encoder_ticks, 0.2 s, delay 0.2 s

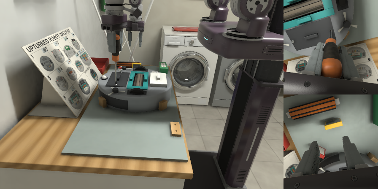R joints 4 24 38 85 0 33 -93, 459 -214 172, 0 0 -100, -100 1 0, 46. L joints -5 29 24 79 0 47 -23, 511 151 238, 1 0 -100, 46 89 0, 30. Torso joints 792. Base. Camera 386 914 436, 2 -89 -46, -100 -4 3
2089,2323,2481,3012,2048,2426,993,46,1995,2382,2325,2944,2050,2583,1791,30,792,0,0,2048

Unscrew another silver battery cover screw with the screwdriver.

2089,2323,2481,3011,2048,2427,993,46,1994,2388,2325,2939,2053,2584,2418,21,792,0,0,2048
